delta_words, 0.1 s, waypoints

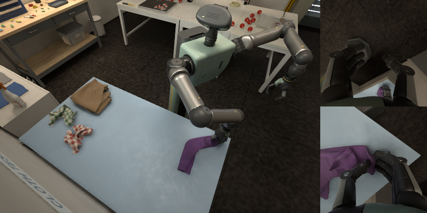R 407 1005 461, -4 100 -1, 99 4 11, 10, tips 0 -14 145, 23 11 147, 0 13 147, -23 13 146. L 831 830 732, 0 100 0, 27 0 -96, 43, tips 0 31 145, 23 -30 146, 0 -30 147, -23 -30 147. Base. Camera 1824, 0 80 60, 100 0 0

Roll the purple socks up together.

R left 5 down 2 near 1 close 10t500506500i500492500m500494500r500494500 L right 0 open 1t500501499i500500500m500500499r500500499 B500500500
